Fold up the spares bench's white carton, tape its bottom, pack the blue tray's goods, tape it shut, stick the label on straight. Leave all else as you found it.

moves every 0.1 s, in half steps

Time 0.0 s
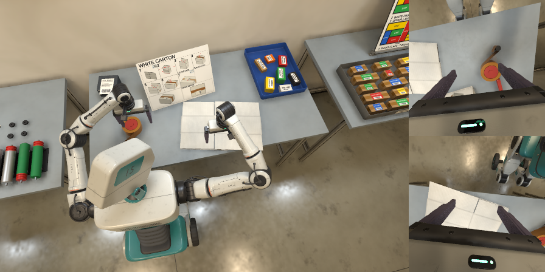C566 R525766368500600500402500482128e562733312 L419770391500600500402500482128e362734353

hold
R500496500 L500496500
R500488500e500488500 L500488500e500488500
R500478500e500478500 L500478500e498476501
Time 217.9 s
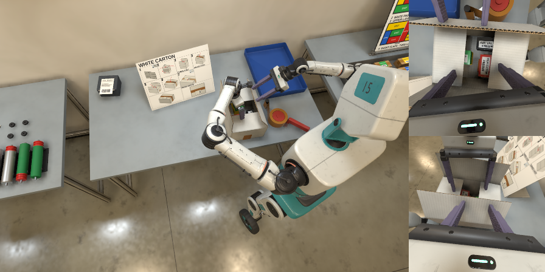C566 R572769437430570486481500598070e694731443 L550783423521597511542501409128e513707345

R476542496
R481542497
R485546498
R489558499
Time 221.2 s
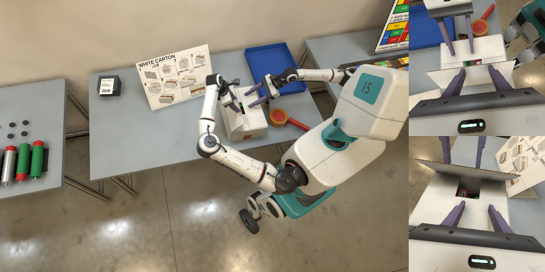C566 R566782435429569486481500598070e688738442 L549767417546588510522500402069e508709336

L555536473491480529500
L549538473489476530500
L544546470489474528500
L538556473487474528500
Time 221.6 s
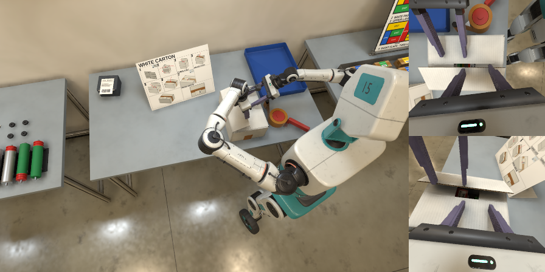C566 R566782435429569486481500598070e688738442 L560775412523597510538501408068e511702338

L531560477484474527500
L523548486489480520500
L511524493494490510500
hold
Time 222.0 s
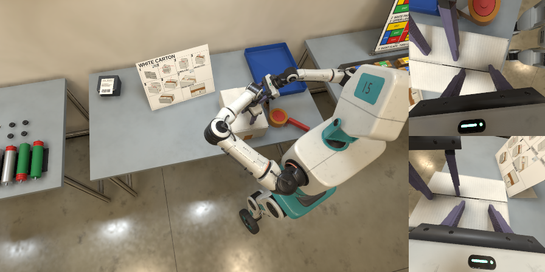C566 R566782435429569486481500598070e688738442 L564783408507600505551501414070e516699346

hold
hold
L500508500
L500512500
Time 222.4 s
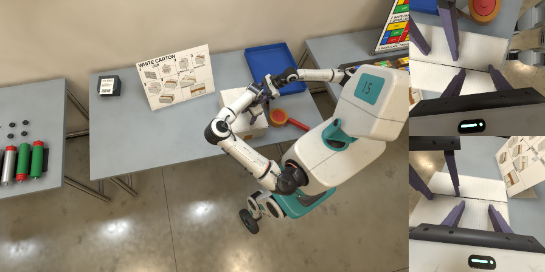C566 R566782435429569487481500598070e688738442 L565783408506600505551501414070e516699346

L500512500
L500512500
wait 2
R519494503500500494490
R541468506499504490500 L498514501
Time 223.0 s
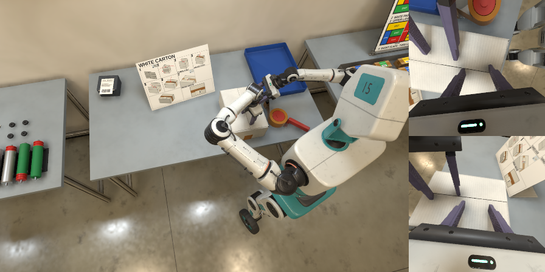C566 R567782435430570486481500598070e689737442 L565784408507600505551501414070e517699346

R563450504494514479500
R588458497488526464500e528436505
R605480491487532460500
R616498486490530461500 L500514500
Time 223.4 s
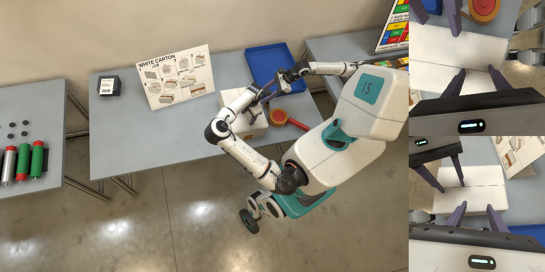C566 R585773435445583492499509600060e697726442 L565784408507600504551500414070e517700346

R619512481491528465500
R618520477493528467500
R617528473493528467500
R614536470494528469500
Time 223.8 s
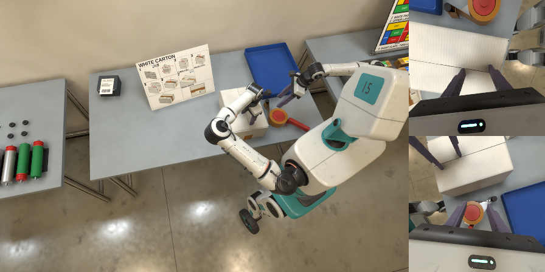C566 R611777429465594497524511597060e708722439 L565784408507600504551500414070e517700347

R609544465496530468500
R602548463497532466500
R586554458499532465500
R568558459500528469500e481510507
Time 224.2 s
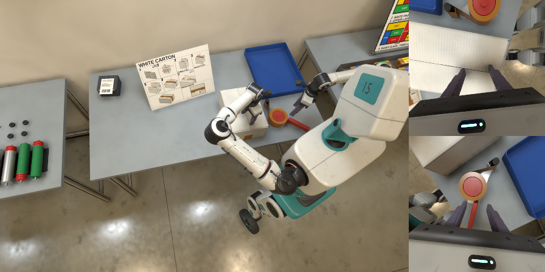C566 R633787421488599501548505588060e714723437 L565784408507600504551500414070e517700347

R538558471501516481500e481512507
R515552486
R505532495
hold
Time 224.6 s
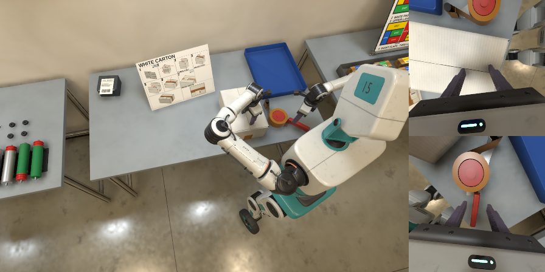C566 R638797417497600502554500584060e712726437 L565784408507600504551500414070e517699347

hold
R498500501
R500508500
R500544500
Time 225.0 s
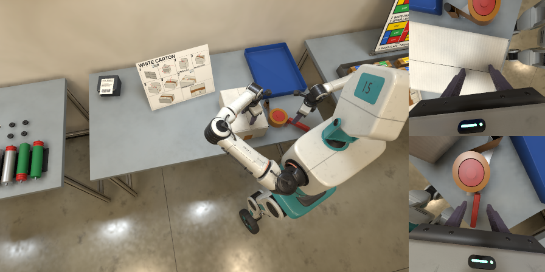C566 R638799417496600502554500584060e712726437 L565784408507600504551500414070e517699347

R500580500499498498500
R499576498
R499552498
R500526500501500502500
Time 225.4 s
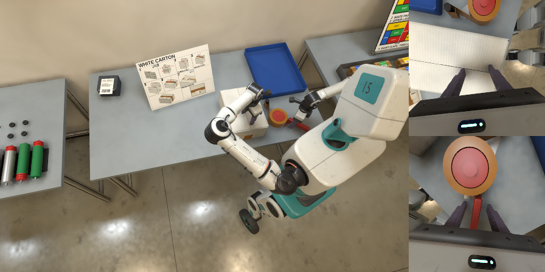C566 R638813416498600502553500585060e710733437 L565784408507600504551500414070e517699347

hold
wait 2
R501500502500500500460
R501500502500500500460
R500502500500500500460
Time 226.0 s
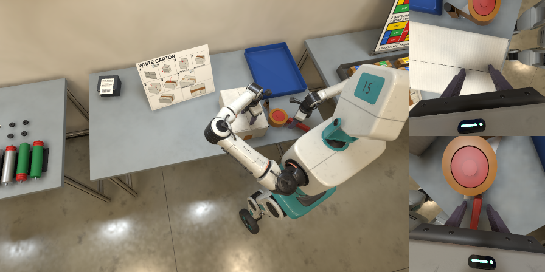C566 R638813416497600502553500585060e711733437 L565784408507600504551500414070e517699347

R498502501
R498500501500500500460
R501500502500500500469
R501500502
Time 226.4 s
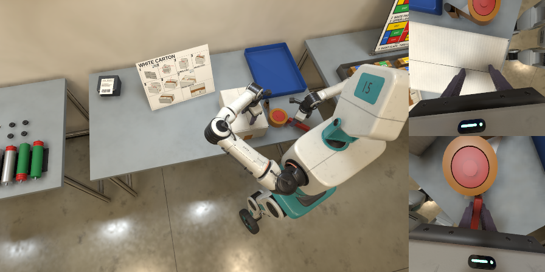C566 R638814416497600502553500585022e711733437 L565784408507600504551500414070e517699347

hold
hold
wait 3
R500464500
R499428502500502500500
